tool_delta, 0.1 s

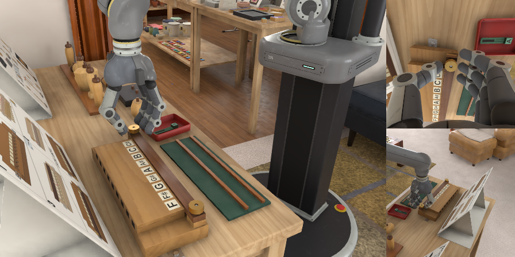R -139 396 751, 0 100 0, 84 0 54, 31, tips 0 -28 176, 30 26 178, 0 26 178, -30 26 178. Camera 476, 1 48 88, 100 -1 0

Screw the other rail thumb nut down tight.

R499500500500500500500t500500500i500500500m500500500r500500500
